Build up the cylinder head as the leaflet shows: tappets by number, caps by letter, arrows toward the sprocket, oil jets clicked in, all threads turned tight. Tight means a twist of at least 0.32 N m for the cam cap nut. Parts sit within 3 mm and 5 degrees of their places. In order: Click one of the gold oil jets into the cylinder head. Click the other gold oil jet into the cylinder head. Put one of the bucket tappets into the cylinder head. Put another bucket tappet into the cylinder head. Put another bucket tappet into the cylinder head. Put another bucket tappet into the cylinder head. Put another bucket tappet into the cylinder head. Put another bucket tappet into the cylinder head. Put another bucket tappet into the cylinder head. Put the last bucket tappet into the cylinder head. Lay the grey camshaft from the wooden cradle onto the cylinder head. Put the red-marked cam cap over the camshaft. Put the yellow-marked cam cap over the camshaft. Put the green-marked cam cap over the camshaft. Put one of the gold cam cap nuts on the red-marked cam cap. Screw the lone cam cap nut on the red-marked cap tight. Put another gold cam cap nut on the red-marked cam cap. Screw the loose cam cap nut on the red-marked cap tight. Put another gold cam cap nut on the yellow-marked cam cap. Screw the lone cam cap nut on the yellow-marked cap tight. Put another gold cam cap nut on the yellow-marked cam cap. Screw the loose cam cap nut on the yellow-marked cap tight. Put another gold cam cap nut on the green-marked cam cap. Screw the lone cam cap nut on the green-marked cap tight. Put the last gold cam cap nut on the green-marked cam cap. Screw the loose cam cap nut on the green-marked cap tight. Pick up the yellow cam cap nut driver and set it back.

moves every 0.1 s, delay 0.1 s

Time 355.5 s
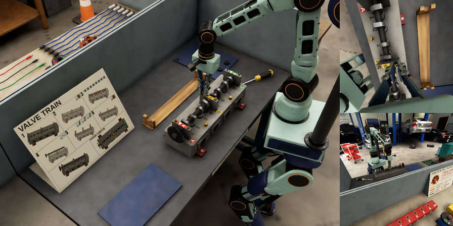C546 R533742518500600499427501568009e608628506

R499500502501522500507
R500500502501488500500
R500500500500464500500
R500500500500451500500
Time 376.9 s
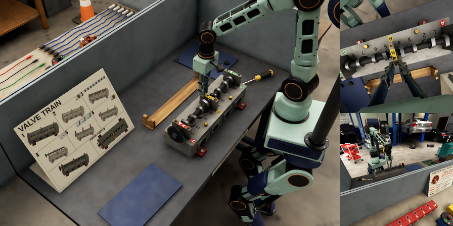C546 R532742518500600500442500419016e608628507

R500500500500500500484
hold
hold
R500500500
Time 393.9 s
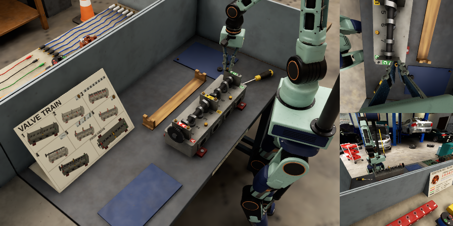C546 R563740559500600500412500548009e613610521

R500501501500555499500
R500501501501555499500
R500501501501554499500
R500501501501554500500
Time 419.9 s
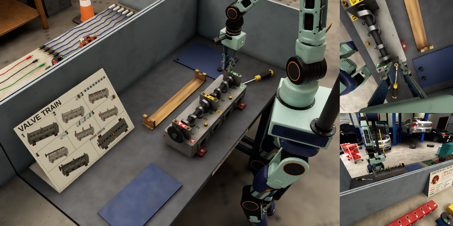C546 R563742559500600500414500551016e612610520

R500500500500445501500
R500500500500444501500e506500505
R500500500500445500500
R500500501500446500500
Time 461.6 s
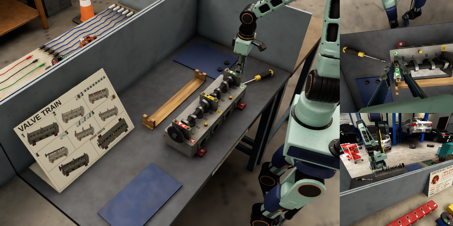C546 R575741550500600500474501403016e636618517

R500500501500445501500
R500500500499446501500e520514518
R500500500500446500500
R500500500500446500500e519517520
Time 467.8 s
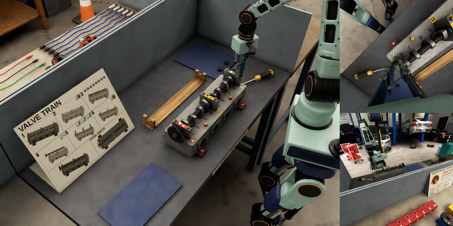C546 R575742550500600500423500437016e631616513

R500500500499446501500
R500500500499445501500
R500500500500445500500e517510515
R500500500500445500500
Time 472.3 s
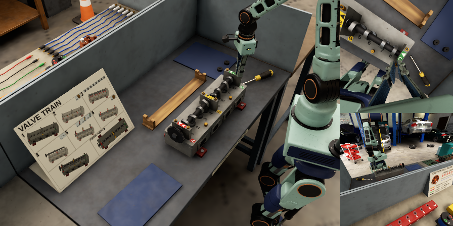C546 R575742550500600500501500600009e620613504

R501500500500532499500
hold
hold
hold
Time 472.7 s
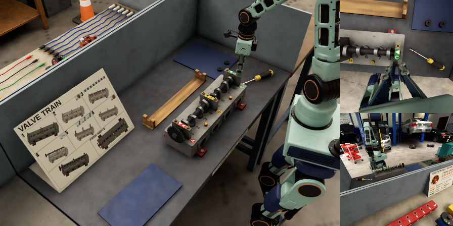C546 R575742550500600500529500596010e619613503

R500501500500500500511
hold
hold
R500500500
hold
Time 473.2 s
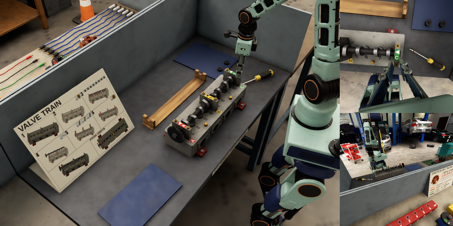C546 R575742550500600500529500596021e619613503

hold
R500491500
R501484501
R509483508500496500500
R518488517500491500527
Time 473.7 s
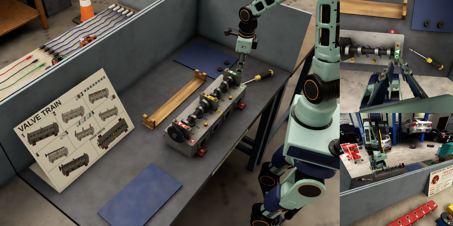C546 R575737551500600500528500596021e621611500

R527503525500486500500e510503512
R532516529500483500500e511507523
R533521531500483500500
R533521531500483500500
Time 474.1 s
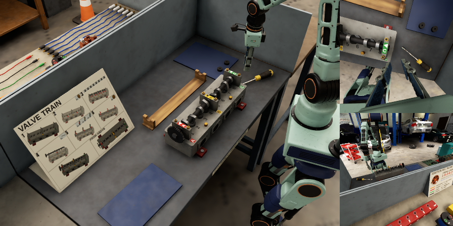C546 R588740562500600500506500600047e625614508

R534521531500482500500
R535522532501482501500
R534521531501482501500
R534521531501482500500
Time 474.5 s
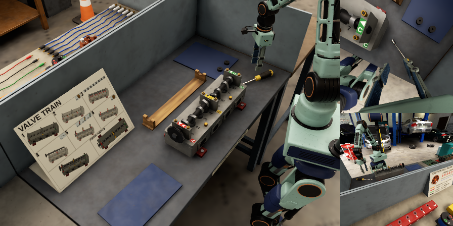C546 R602749577499600499479501598048e631620521

R533521531501483500500e520518527
R531522528501484500500e521520526
R523525520501488500500e514519522
R512526511501493500500e507517518
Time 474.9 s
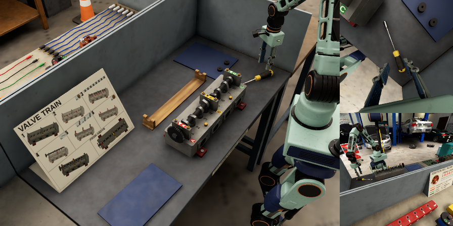C546 R616759590499600499455501589048e638629533

R504521504e501511513
R501513501e499506507
R500506500
hold
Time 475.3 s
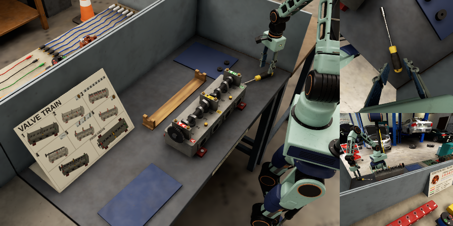C546 R618767592500600500451500587048e639633537

hold
hold
hold
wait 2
R500507500
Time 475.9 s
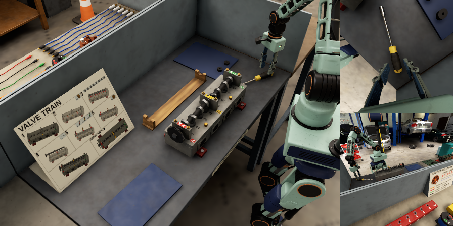C546 R618767592500600500451500587048e639633537

R501515500
R501520500
R501520499
R501515499
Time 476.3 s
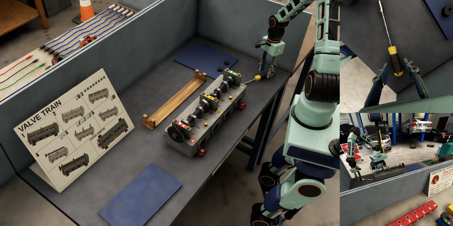C546 R619775592500600500451500587048e638637541

R500510499
R500504500
hold
R500500500
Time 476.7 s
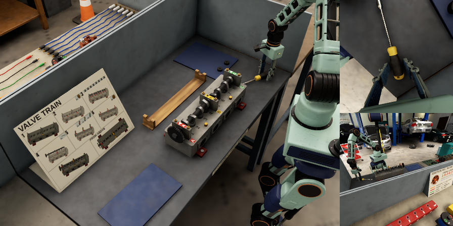C546 R619778592500600500451500587048e638638542

R500500500500500499479
hold
hold
hold
hold
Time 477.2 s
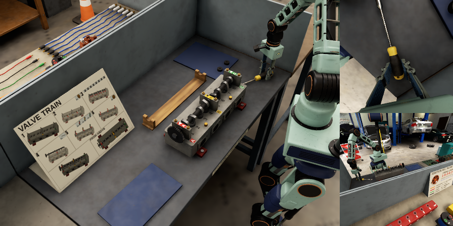C546 R619778592500600500451500587032e637638542

hold
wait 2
R499491500
R498481499501498499500
R494476498503494495500
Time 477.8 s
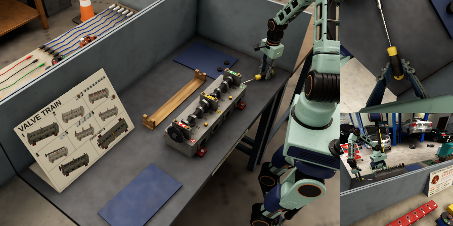C546 R618774592501600501450500587032e636635540

R490476496504489492500e480482482
R487475496506487490500e477481479
R488475495507487490500
R487475495507486491500
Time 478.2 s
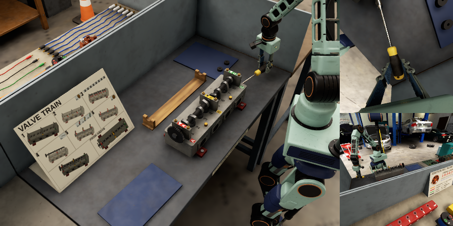C546 R613763590514598512435500576032e626627530

R486475496508486491500
R488476496508487492500
R488478495507488493500
R489480493502492498500
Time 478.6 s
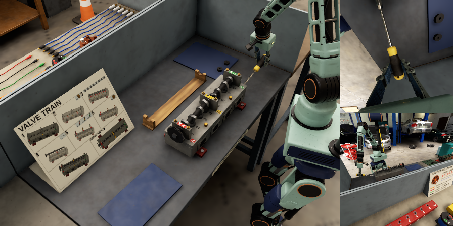C546 R608752588521594528421500561032e618620518

R490481490496497503500
R490478488492500506500
R489475487490500507500
R487473485490500508500
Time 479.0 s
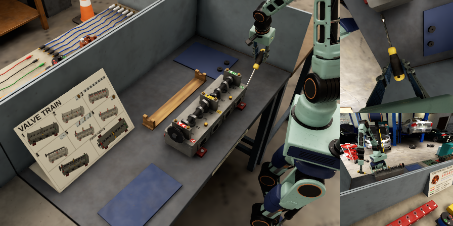C546 R603742582515597520419500559031e624616512

R487474483490500508500
R485476482490500508500
R484478481489500508500
R483481479489500508500
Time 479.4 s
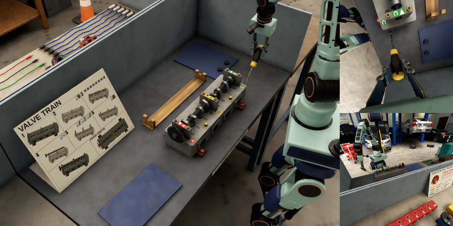C546 R597732574504600505419500559032e628613506

R482483477489500508500
R481486477490500508500
R482489478491501507500
R486493483493501506500
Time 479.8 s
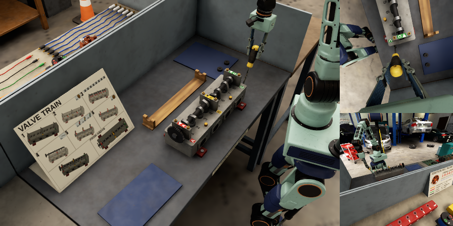C546 R589725563492599490420500559032e629612503

R492496490495500504500
R496498496
R499500498498500501500
R500500499
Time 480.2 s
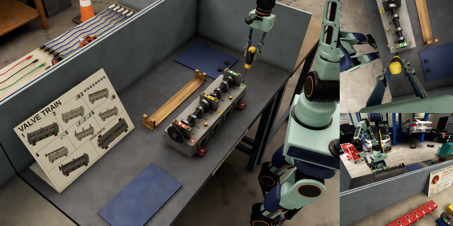C546 R587725561490599486419500559032e629612503

hold
R500500500500500500490
R500500500
hold
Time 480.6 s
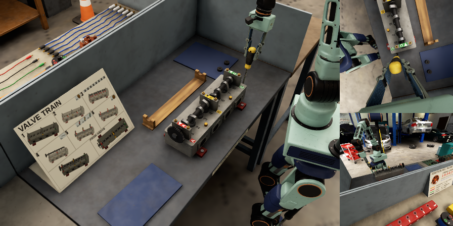C546 R587725561490598486419500559031e629612504

hold
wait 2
R499495499503500498500
R498490497506500496500
R496481494509500493500
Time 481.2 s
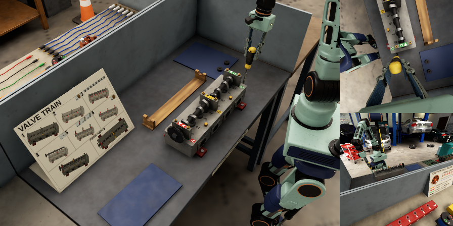C546 R587723561491599489419500559031e629611500

R496473495510500492500
R497462497506500494500
R499454499
R500450500
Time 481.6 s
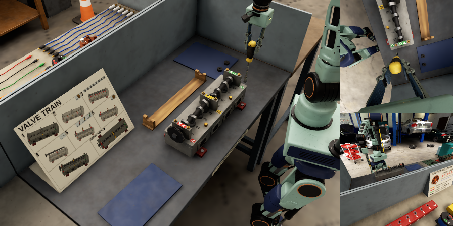C546 R586710559500600500419500559031e628608487

R497452496
R488466484500500500500
R478480471
R473492463
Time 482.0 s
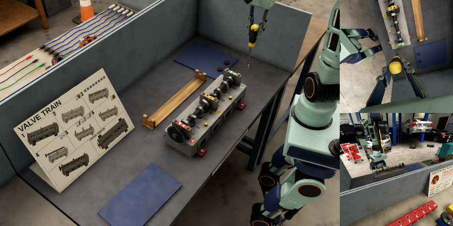C546 R582692554500600500420500559031e628607479

R473498461
R476500467
R481500474
R487500482e497500492
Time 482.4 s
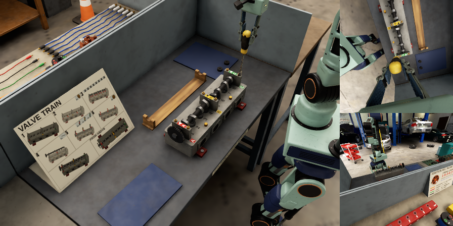C546 R572691538500600500419500559031e628607472

R492500489
R496500495
hold
hold
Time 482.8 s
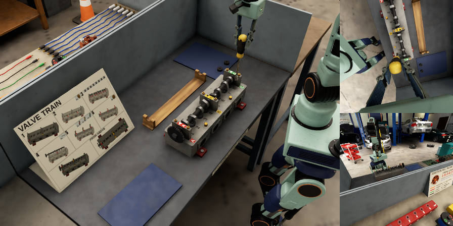C546 R569691533500600500420500559031e628607471

hold
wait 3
R500492501
R500487504500499499500
R497492514498495496500
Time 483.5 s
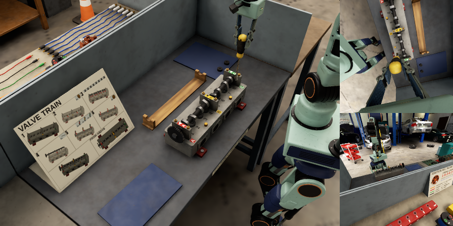C546 R569689534500600500419500559031e628607471

R494502525495491493500
R493508533494489492500
R494510533495489493500
R495509526496490494500
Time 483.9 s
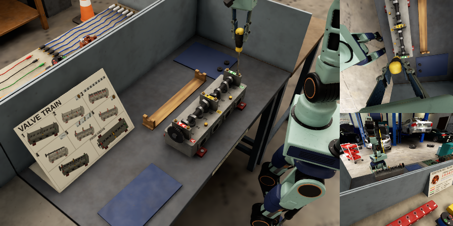C546 R566690547513599493412515545031e623610495

R495508520498493495500
R497507513499496497500
R499507506500498499500
hold
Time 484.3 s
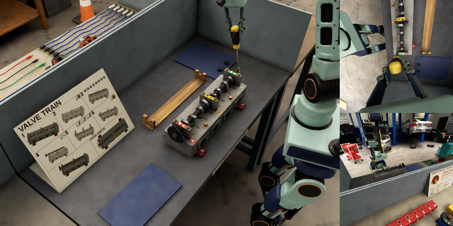C546 R564694553519598492410521538031e619613505

hold
hold
hold
hold
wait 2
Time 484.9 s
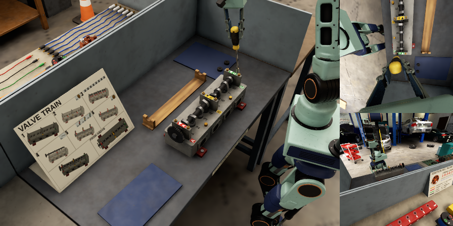C546 R564694553519598492410520538031e619613505

R501503499
R501505499500499499500
R501506499
R500506499
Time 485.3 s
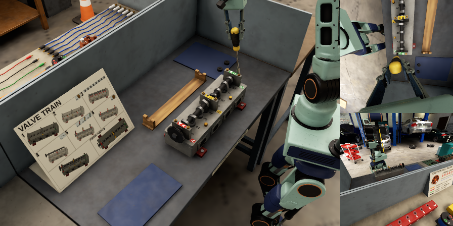C546 R565696553520598492410521538031e619613505

hold
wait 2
R501501500
hold
R503501499500501500500
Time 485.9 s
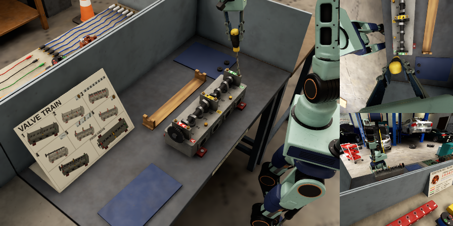C546 R565696553520598492410521538031e619613505

R504501498
R506501498499501500500
R506502498
R505501498499501499500
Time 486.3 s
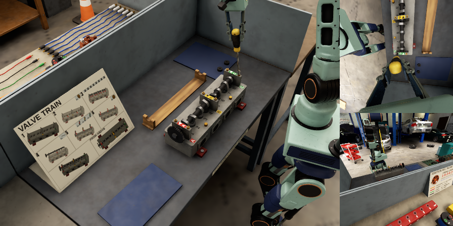C546 R566696552518598492410520539031e621612503

R506501497
R509501496500503500500
R512501496501504502500
R513502495501505503500
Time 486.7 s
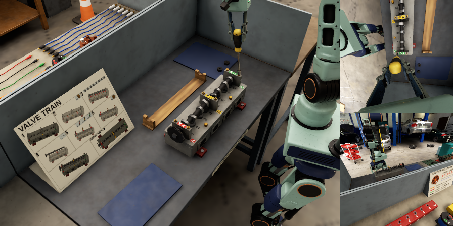C546 R568696552514599493410515542031e623610497

R512502494502505503500
R512502492503503505500
R513501491504502507500
R509500494503502504500
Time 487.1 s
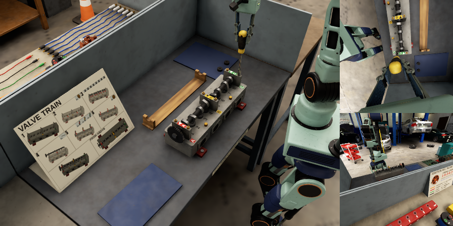C546 R574697549503600498412503547031e627607483

hold
hold
R500499500499500499500
R501500499500501500500
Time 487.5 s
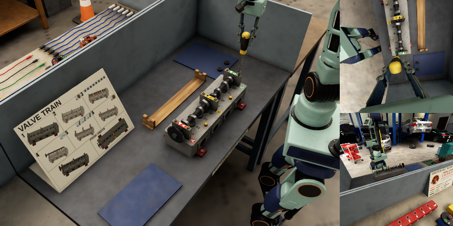C546 R575697549501600500413501548031e627607481

R501500499500506499500
R500500500500512499500
R500500500499515499500
R500500499500516499500
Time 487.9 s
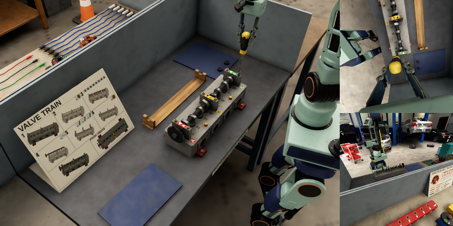C546 R575697548500600500418500558031e627607481

R500500499500517499500
R500500499500516499500
R500500499500511499500
hold
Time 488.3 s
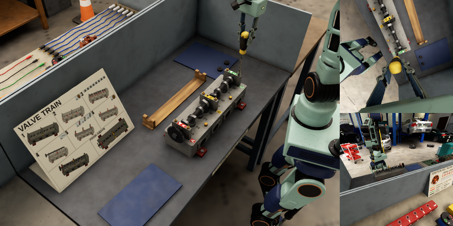C546 R574697549500600500432500573031e627607482

hold
R501499499500496499500
R501498498500491499500
R501498499500493499500
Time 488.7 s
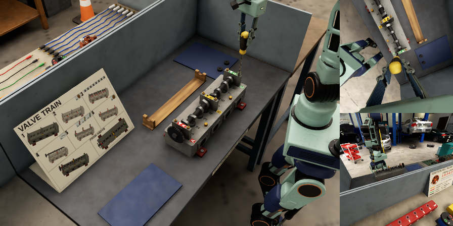C546 R574697548500600500430500571031e627607481

hold
hold
hold
R501492500500499500500
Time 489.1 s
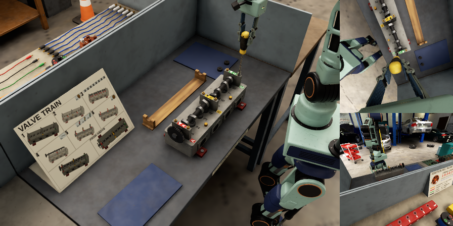C546 R575697548500600500427500568031e627607481

R501486500500497500500
R500485502501493501500
R499493505503488503500
R500498507503486505500
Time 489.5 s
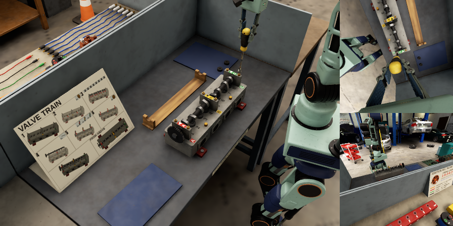C546 R575692549499600501422498562031e628607479

R501500507503485505500
R500500508504485505500
R500500507503485505500
R500500506502485505500
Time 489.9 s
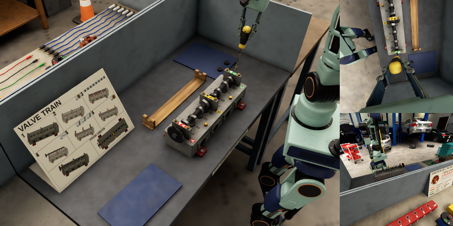C546 R575692552490599505410489542031e628607476

R500500507502485506500
R500502505502488505500
R500503504501491504500
R500504502501493502500
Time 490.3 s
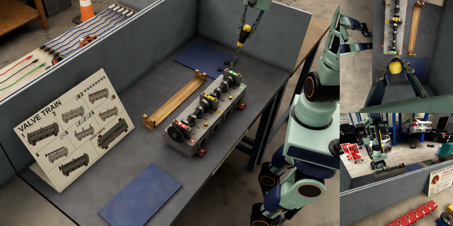C546 R575693555481598504404481521031e629607477

R500504502501496501500
R500503501
hold
hold
